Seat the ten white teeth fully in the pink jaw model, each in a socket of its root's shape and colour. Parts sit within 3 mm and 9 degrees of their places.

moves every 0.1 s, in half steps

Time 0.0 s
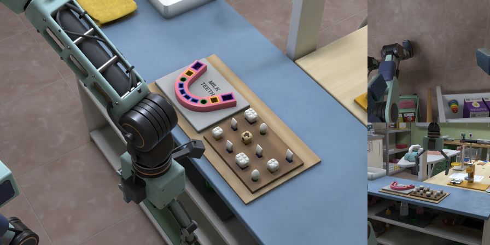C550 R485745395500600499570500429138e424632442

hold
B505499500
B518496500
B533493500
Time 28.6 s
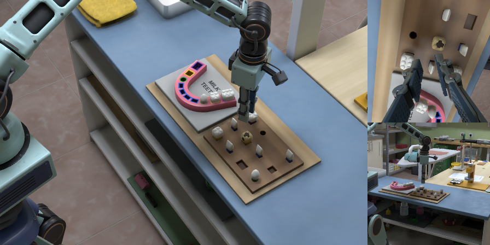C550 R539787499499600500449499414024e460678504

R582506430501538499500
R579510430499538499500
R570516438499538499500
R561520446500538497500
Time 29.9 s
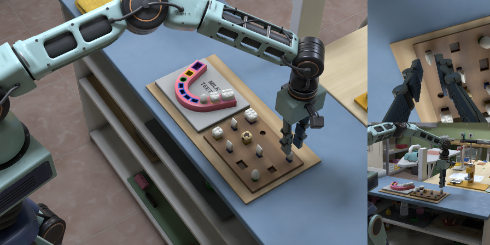C550 R562792478500600500416500446024e479695487

R500534500
R499540499
R500534500
R500524500e503520503
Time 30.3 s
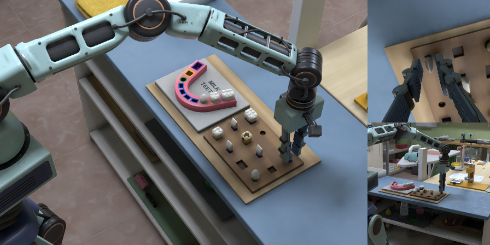C550 R562800478500600500416500446024e480699486

R500514500
hold
hold
R500500500500500500476
hold
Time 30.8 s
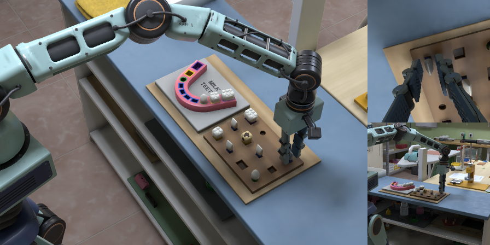C550 R562801478500600500416500446024e480701486

hold
hold
hold
hold
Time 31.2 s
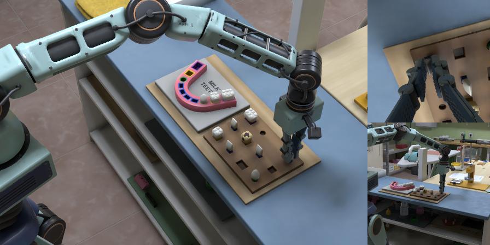C550 R562801478500600500416500446011e480701486

R500498500
R500482500
R500462500
R496440504500496500500
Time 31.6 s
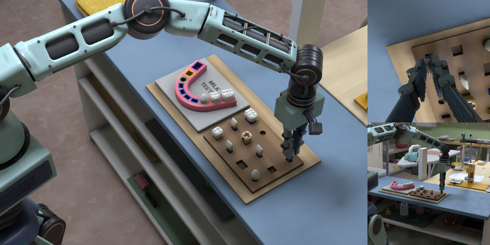C550 R562796478500600500416500446011e480698487

R488430508500492500500
R472436522499488501500
R455454534499482501500
R440472550499480501500e450452552
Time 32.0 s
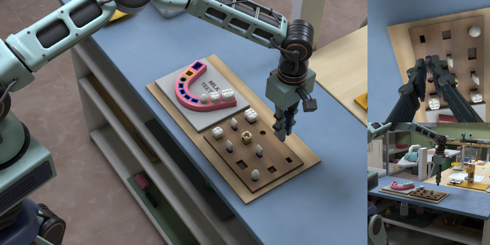C550 R557784482501600500421500439011e473686492

R427484559499480501500e441454557
R422494563499480501500e439458554
R421500562501480501500e440462547
R423502560501480501500
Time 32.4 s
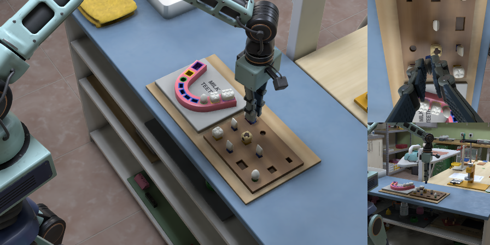C550 R540782496501600500431501427011e460676504

R424500562499480501500
R422498563499480501500
R421500565499482501500
R421500562501482501500
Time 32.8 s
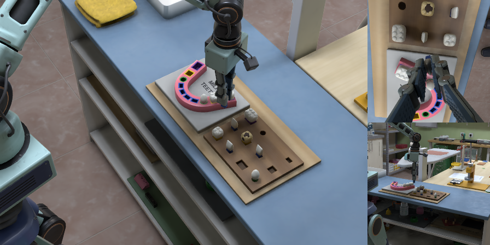C550 R521782511501600500444500417011e446669511

R423500560501480501500e440478523
R433502554499480501500
R443506548499480501500
R460506533501484501500
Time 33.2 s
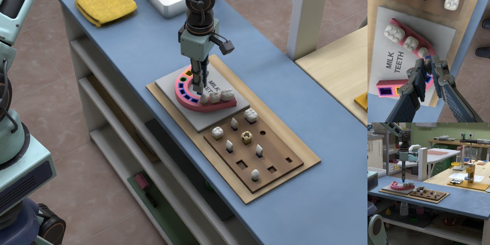C550 R507783522500600500457500410011e434665515

R475506520501488501500
R490504509
R497500503500498500500
hold
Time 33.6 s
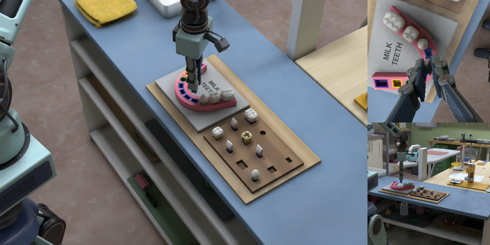C550 R505783524500600500461500408011e433664516

hold
R501518501500502500500
R501534501500506500500
R501536501
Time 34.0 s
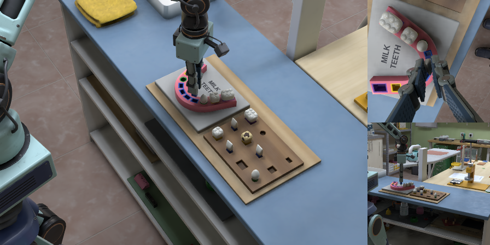C550 R505787524500600500459500409011e434666517

R500528500
R499524499
R500522500
R501526501
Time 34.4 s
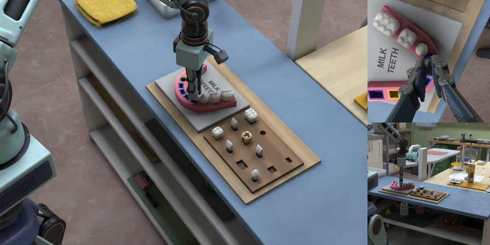C550 R505793524500600500459500409011e436669518

R500530500
R500534500e506524510
R500534500
R500502500
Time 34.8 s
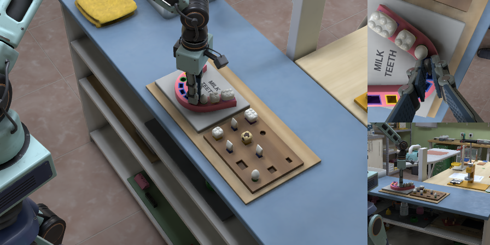C550 R505797524500600500459500409011e437671518

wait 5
R500502500
hold
R500500500500500500513
hold
hold
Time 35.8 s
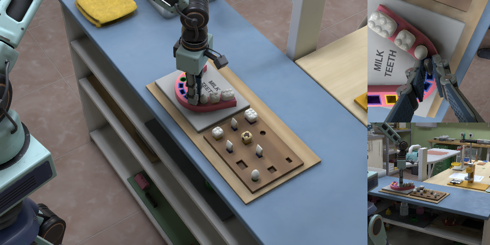C550 R505797524500600500459500409020e437671518

hold
R501496501
R501480501
R501464499
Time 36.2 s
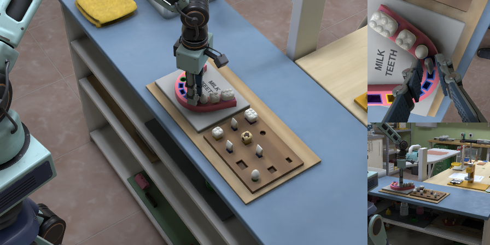C550 R505795524500600500459500409024e436670518

R502458493500506500500
R505462488500512500500
R516474470500516500500
R530488447499522501500
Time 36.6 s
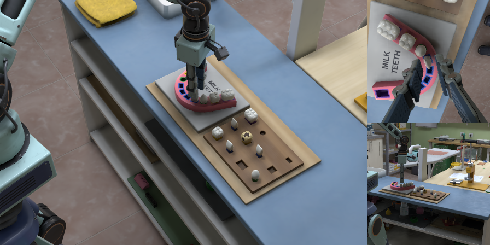C550 R507787521501600500452501412024e435665516

R543496425500526503500
R548502412500526500500e545508479
R551506407500526500500e548514479
R550510408500526500500
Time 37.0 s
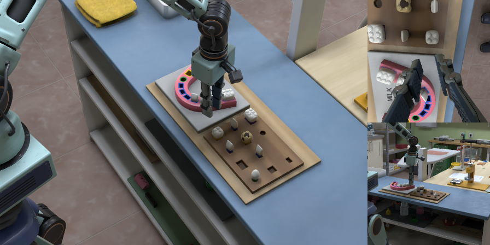C550 R517787503500600500436500423024e445667511

R545516418500526500500
R538520431499524499500
R527520452499520499500
R516516470500516500500
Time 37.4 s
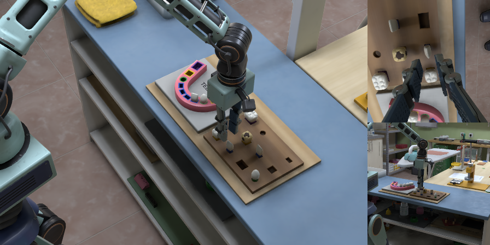C550 R525791488500600500423500436024e455671506

R507508486
R501502499499502499500
hold
hold
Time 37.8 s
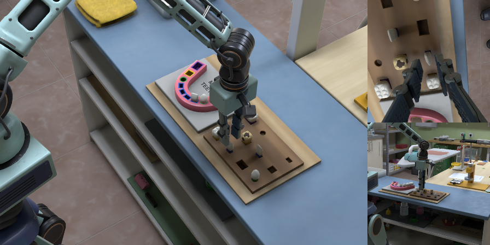C550 R526792486500600500421500439024e456672505

R500516500
R500532500
R501538501
R501534501
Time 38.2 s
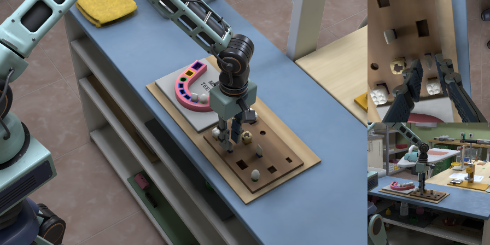C550 R526796486500600500421500439024e458675506

R500524500e505520506
R500512500
hold
R500500500500502500500
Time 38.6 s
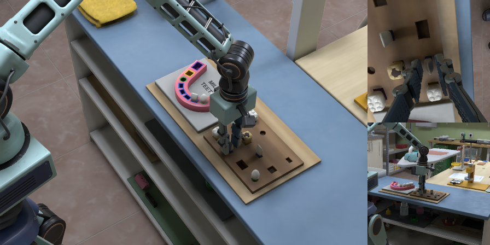C550 R526801486500600500421500439024e459678506

R499500499500502500476
hold
hold
hold
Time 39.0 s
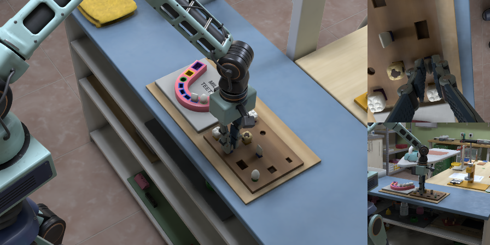C550 R526801486500600500420500440012e458678506

hold
hold
R500496500
R500480500
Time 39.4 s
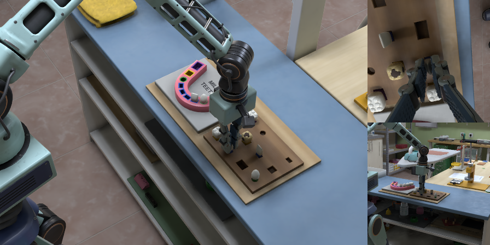C550 R526801486500600500420500440011e458678506

R500462500
R498442504500498500500
R494432511
R483438529499496501500
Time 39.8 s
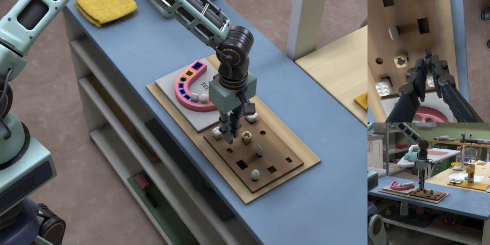C550 R525789487500600500421500439011e454670506

R470456545499496501500
R459474563500496500500e449482527
R454486575500494500500
R450494579499494501500
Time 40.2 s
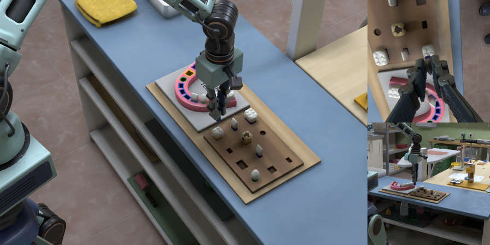C550 R518782498501600500423500437011e443665511

R453498579501494501500
R451502578501496501500
R450502576500496500500e452502527
R456502568500494500500e457504524
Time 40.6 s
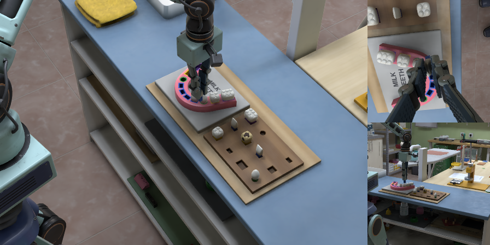C550 R506782517500600500426500433011e432664516

R462504557501494501500
R475506541501496501500
R486506526
R492504512
